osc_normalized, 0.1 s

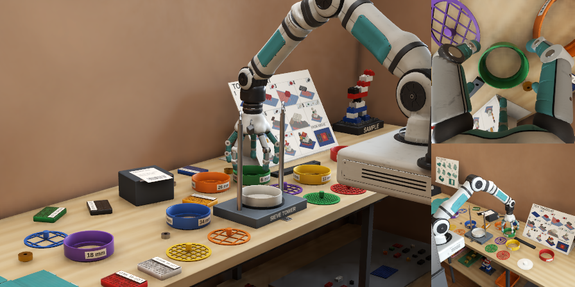R 667 -117 64, 0 0 -100, 95 -31 0, 128, tips 0 -72 147, 69 -23 147, 43 58 147, -42 59 147, -69 -23 147. Base. Camera -638 1494 646, 65 -72 -25, -74 -67 0

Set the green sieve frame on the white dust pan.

[-0.001, 0.002, -0.058, 0.000, 0.000, 0.000, -0.54, 0.000, 0.000, 0.000, -0.006, 0.005, 0.000, -0.005, -0.007, 0.000, 0.004, -0.006, 0.000, 0.008, 0.004, 0.000, 0.000, 0.000, 0.000]
